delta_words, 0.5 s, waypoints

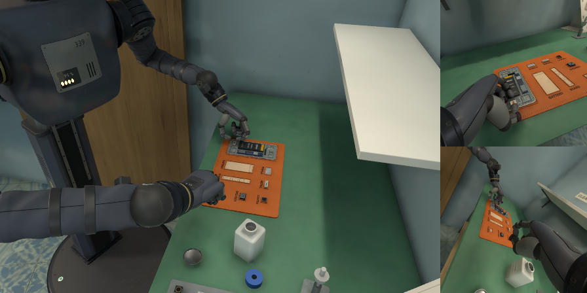R -23 551 506, 25 94 25, 48 -34 81, 0, tips 33 78 95, 29 109 122, 6 40 64, -10 38 59, -22 38 54. L 53 652 874, -5 88 -47, -98 5 20, 6, tips 18 -32 107, 18 -62 108, 6 -43 74, -10 -40 66, -21 -39 60. Camera 670, 1 61 79, 100 -1 0

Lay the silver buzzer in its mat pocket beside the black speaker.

R right 0 tipaway 0t500500500i500500500m500500500r500500500l500500500 L right 6 down 13 near 1 tipaway 1 open 1t500500500i500500500m500500500r500500500l500500500
